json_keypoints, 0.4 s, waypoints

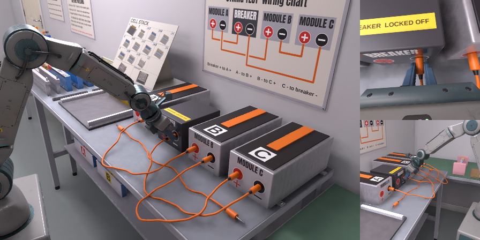R 638 31 917, 56 9 -83, 18 -98 1, 17. Camera 210 -850 1451, 42 80 -43, 88 -47 0
{"arm": {"points": [571.2, 19.2, 1015.6, 634.7, 48.5, 916.4, 641.2, 12.5, 916.7]}}

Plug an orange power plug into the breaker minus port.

{"arm": {"points": [569.9, 19.6, 1016.3, 632.2, 57.3, 917.2, 641.7, 4.6, 917.6]}}
